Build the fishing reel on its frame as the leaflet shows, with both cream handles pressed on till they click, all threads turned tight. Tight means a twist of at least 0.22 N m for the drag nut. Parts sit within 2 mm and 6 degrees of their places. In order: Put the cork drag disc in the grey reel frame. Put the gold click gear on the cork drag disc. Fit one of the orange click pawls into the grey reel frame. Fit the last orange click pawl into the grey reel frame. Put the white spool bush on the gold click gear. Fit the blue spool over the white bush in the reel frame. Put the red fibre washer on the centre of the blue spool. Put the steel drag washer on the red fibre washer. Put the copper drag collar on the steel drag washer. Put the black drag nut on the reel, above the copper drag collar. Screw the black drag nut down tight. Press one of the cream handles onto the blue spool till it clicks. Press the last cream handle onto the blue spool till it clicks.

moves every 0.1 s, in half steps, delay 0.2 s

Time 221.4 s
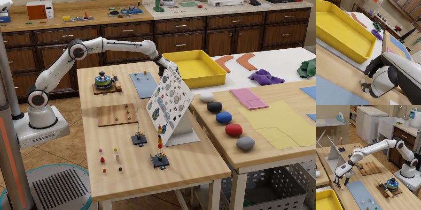C528 R516735756499600500598501518030t521541677i534592678m509592678r486557594l470555584e386660716

R497514500
R497530500
R497532500
R497524500
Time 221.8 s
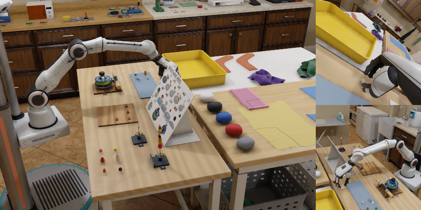C528 R516737756499600500598501518030t521541677i534592678m509592678r486557594l470555584e387660716

R499516498
R499512498
hold
hold
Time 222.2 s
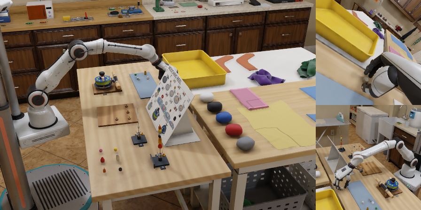C528 R516742756499600500598501518030t521541677i534592678m509592678r486557594l470555584e387661716

Rt500504500i500496500m500497500
R497498500t500506500i500494500m500495500
Ri500494500
Rt500505500i500494500m500495500
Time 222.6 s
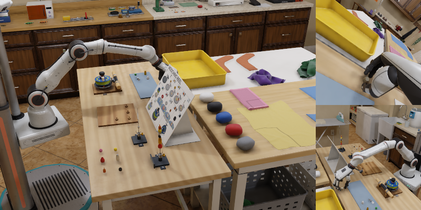C528 R516742756499600500598501518027t521542677i534590678m509591678r486557594l470555584e387661716

Rt500505500i500494500m500495500
Rt500505500i500494500m500495500
Rt500505500i500493500m500495500
Rt500501500i499498500m500495500
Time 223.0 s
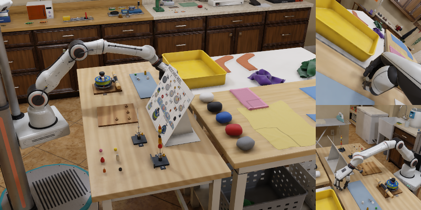C528 R516743756499600500598501518013t521549677i534583679m508585678r486557594l470555584e387661716

Rt500502499i499497499m500499499
Rt501507498i499496499m500498499r500500499
Rt501512497i499494498m500497498r500500496l500501497
Rt501511497l501501496
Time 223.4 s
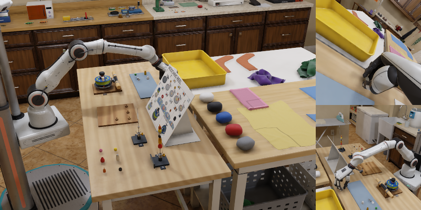C528 R516742756499600500598501518010t521549677i534580679m509582678r486557594l470555584e387661716

Rt501511497i499494498m500495498r500500496
Rr500500496l501501496
Rr500500496
Ri498494498r500500496l500501497
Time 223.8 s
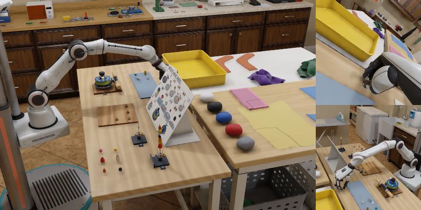C528 R516742756499600500598501518008t521551677i534579679m509582678r486557590l470556580e387661716

Rr500501496l500501497
R499496498
R499488498t502510497r499501496l500501497
R497478500
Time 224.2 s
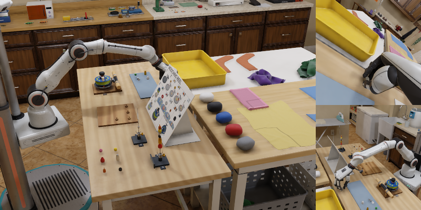C528 R516742756499600500598501518008t521551677i534579679m509582678r486558585l470558576e387661716

R491462502r499501497l500501497
R481450502500498500500
R458448507500496500500r500502498
R434458512500496500500
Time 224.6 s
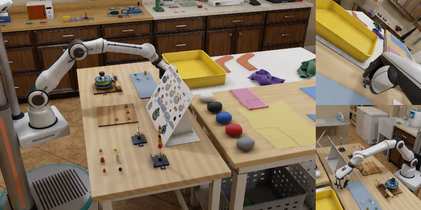C528 R515737756499600500598501518008t521551677i534579679m509582678r486558581l469559573e385658715

R415464520500494500500
R401468522500494500500t502511497r500502499
R397472520498494501500t502512496i499493497m500494497
R396474521500494503500t502514496i499492497
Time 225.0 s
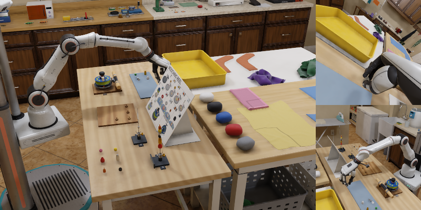C528 R500728759500600500598500522008t521551677i534579679m509582678r486560580l469559572e370646713

R396472521500494503500
R399474522
R397474523500494503500
R396472521500494503500
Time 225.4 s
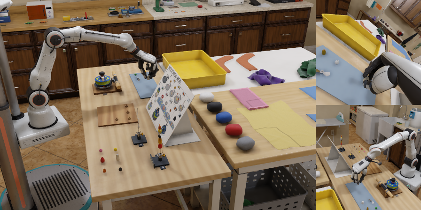C528 R478723764501600500597499526007t521552677i535579678m509582678r486561579l469559572e352638709

R397472520500494503500
R396472521498494504500
R396474521499494506500
R394472523501494504500
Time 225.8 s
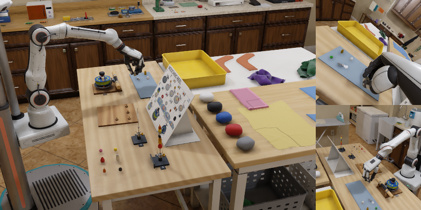C528 R456717769501600500596499529007t521552677i535579678m509582678r486561579l469559572e335633703

R397474523500494503500
R397472523500494503500
R396474521500494503500
R397476520500494503500
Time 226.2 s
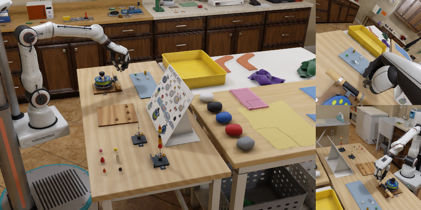C528 R433712773501600500594499533007t521552677i535579678m509582678r486561579l469559572e321633694

R399484522501494504500
R410496521501494504500
R442518514
R474538505
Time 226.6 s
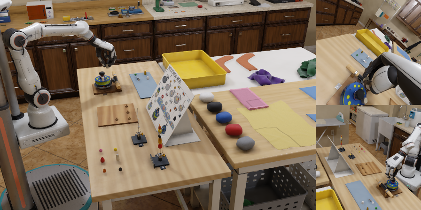C528 R411708778501600500593499537007t521552677i535579678m509582678r486561579l469559572e313635683

R494540502498498504500
R500532500500498503500t503511497i498494498
R500520500t503510497m499495498
R499512498i498495498
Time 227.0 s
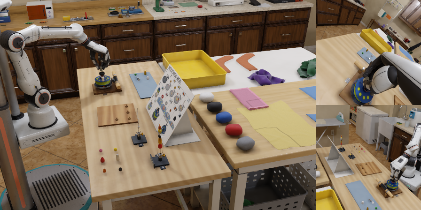C528 R406715779500600499592501539007t521552677i535579678m509582678r486561579l469559572e313635683

Rt502510497
R502500499i498494498
hold
hold
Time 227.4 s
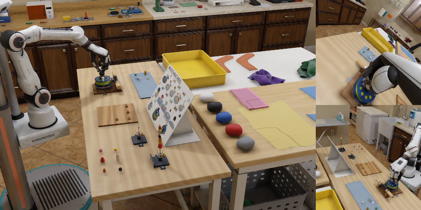C528 R406717779499600499592501539007t522552677i534580678m508581678r486561579l469559572e313634683

hold
R499500498
Rt501511497i498493498
R497504500
R497508500501500502500
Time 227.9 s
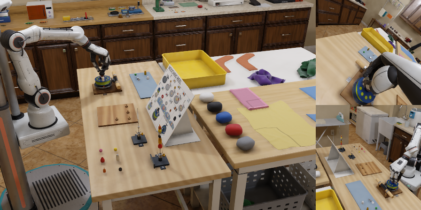C528 R406717779499600499592501539007t522552677i534580679m508581678r486561579l469559572e313635683

R497510500t502512497m500495498
R499510498t502512496
R502510499i499492497
R503510498m500494498
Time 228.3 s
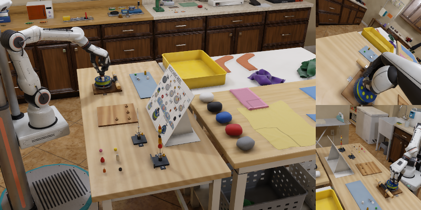C528 R405719779499600500592501539007t521552677i534580679m508582678r486561579l469559572e314634683

R503508498t502512496
R500508497t502513496
R499510498m500494497
R499508498
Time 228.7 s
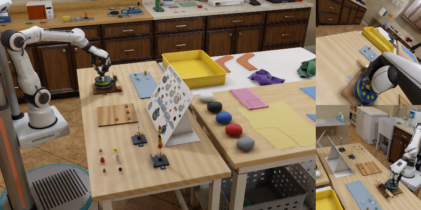C528 R406721779499600500592501539007t521552676i535579678m508581678r486561579l469559572e314634684

R499506498
R499506498
hold
hold
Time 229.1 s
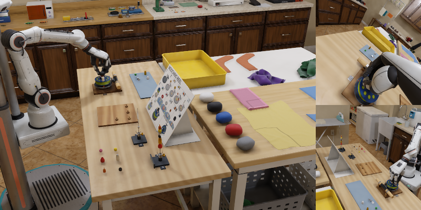C528 R406723779499600500592501539007t522552676i535579678m509581678r486561579l469559572e314634684

hold
Rt503523492i497488496m499490495r499499501l500500501
R500502500t505537485i495482493m499483492r499499502l501500502
R500510500t505542481i494479491m499481490r500500501l500500501
R500518497m499480490r500501499
R500528497i495479491l500500499
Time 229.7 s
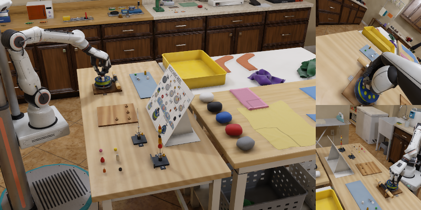C528 R406723779499600500592501539005t522553676i534578678m508581677r485560581l469559573e314634684

R500534497
R500534497
R500532497
R500518497
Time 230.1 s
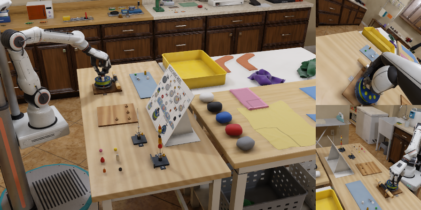C528 R405724780500600501592500539004t521553676i533578678m506580677r486561580l469559573e314634684

R500504497
R500502497
hold
hold
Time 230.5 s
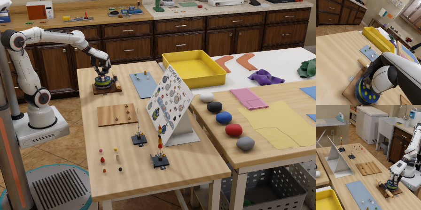C528 R405724779499600500592501539004t521554676i533578678m506580677r486561580l469559572e314634684

Rt505535485i497481492m501484492r500501499l501501499
R500502497t504528489i498485494m502487494r500501498l500501499
R500498497t503521493i498489496m502490496l500501498
R500496497t501514496i498493498m501494498
Rt500510497i498495498m500495498l501500500
R499496498t500507498i498496498m500496498
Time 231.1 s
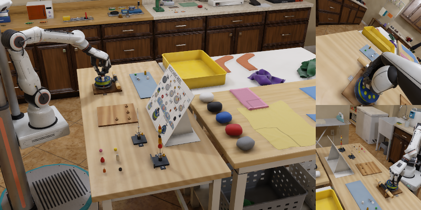C528 R406723779499600500592501539006t522553677i535578679m509582678r486562578l468560571e314634684

Rt500504499i498497499m500497499r500499502l501499502
Rr500498504l501498503
Ri499496499r500498504l501498504
Rr500499504l501499504
Rt500504499r500499503l501499503
Rr500499503l501499503
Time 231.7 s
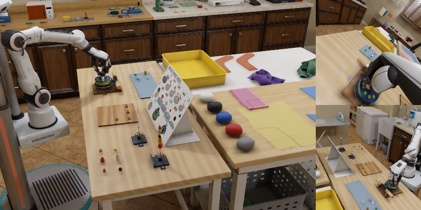C528 R405723779499600500592501539007t522552677i534579679m509582678r486560582l469558574e314634684

Rt500503499i499497499m500497499l501500501
Rt500501500i500499500m500499500r500500499l500500499
Rt500499500i500501500m500501500r500501498l500501498
Rt500499500i500502500m500502500
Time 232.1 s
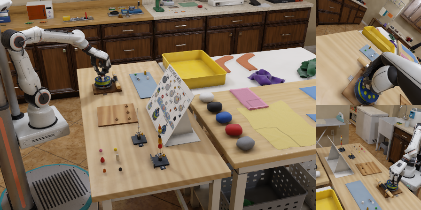C528 R405723779499600500592501539008t522552677i535579679m509583679r486559585l469557577e314634684

Rt500498500i500502500m500502500
Rt500497500i500502500m500503500
Rt500494500i500507500m500505500r500499501l500499502
Rt500494500i499509499m500508499r500499503l501498505
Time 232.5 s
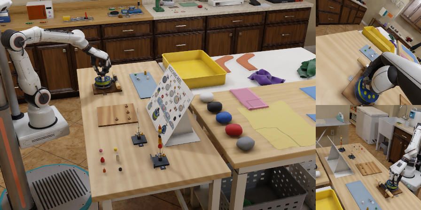C528 R405723779499600500592501539012t522550677i535582679m508585679r486560583l469558575e314634684

Ri499506499m500504499r499501505l501498506
Rm500500499r499500505l501499506
R502496499r499501504l500500502
R502474499i500499500r500500503l500500503
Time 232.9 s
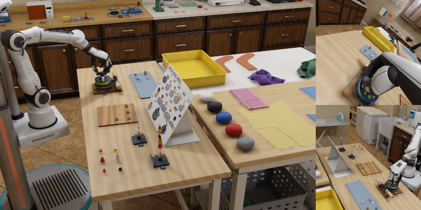C528 R405723779499600500592501539025t522544677i534589678m508591678r486559588l470556581e314634684

R499448498t500498499i500502500m500502500r500500502
R496426495t500492499i500507500m500507500r500499502
R493416490t500487500i500513500m500513500l501500501
R481410482t500484500i500516500m500515500r500499501
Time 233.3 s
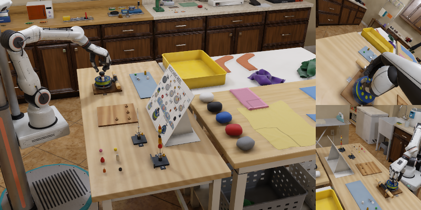C528 R405713779499600500592501539028t522542676i534591678m509592678r486559592l469556584e313635682

R470412470r500499501
R465430467r500499501
R469450469r500499501
R475468477
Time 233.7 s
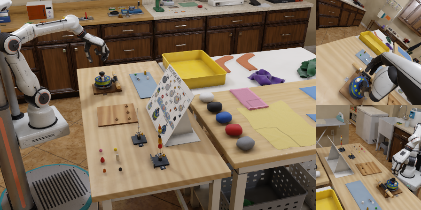C528 R400696774499600501592500539059t522527676i534607678m509606678r486558593l470556585e307637675

R481478482
R489486488
R494490492
R496496495
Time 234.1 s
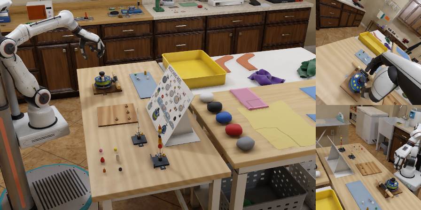C528 R396690770499600500592501539060t522526676i534607678m509607678r486557593l470556585e305639671

hold
hold
hold
hold
R502500499
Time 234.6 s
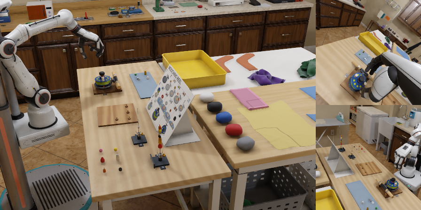C528 R395690769499600500592501539060t522526676i534607678m509607678r486557593l470556585e305639671

R504500499
hold
R502500499
hold
hold
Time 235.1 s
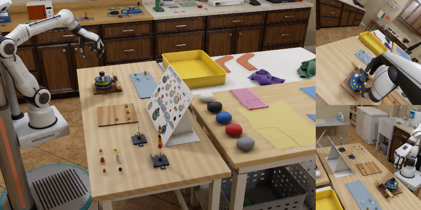C528 R395690769499600500592501539060t522526676i534607678m509607678r486557593l470556585e305639671

hold
hold
hold
hold
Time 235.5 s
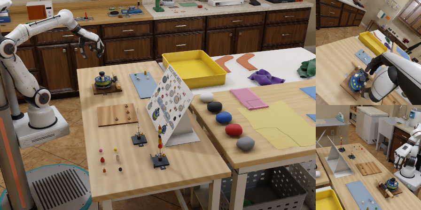C528 R395690769499600500592501539060t522526676i534607678m509607678r486557593l470556585e305639671

hold
hold
hold
hold
